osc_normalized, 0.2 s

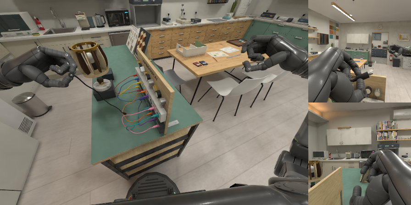R 386 -332 452, 39 79 -48, 79 -1 62, 15, tips 17 26 107, 17 68 108, 6 44 74, -10 40 66, -22 39 60. L 335 181 447, -12 -87 -48, -66 44 -61, 1, tips 17 -35 106, 19 -56 108, 6 -45 63, -11 -43 55, -22 -42 50. Base. Head -6 47. Camera 71 -8 605, 68 -7 -73, -10 -100 0

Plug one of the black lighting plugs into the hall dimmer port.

[0.000, 0.000, 0.000, 0.000, 0.000, 0.000, 0.68, 0.000, 0.000, 0.000, 0.000, 0.000, 0.000, 0.000, 0.000, 0.000, 0.000, 0.000, 0.000, 0.000, 0.000, 0.000, -0.004, -0.056, 0.017, 0.000, 0.000, 0.000, 1.00, -0.012, 0.036, 0.031, -0.014, -0.025, 0.031, 0.000, 0.000, -0.007, 0.000, 0.000, 0.000, 0.000, 0.000, 0.000, 0.000, 0.000, 0.000, 0.000, 0.000]
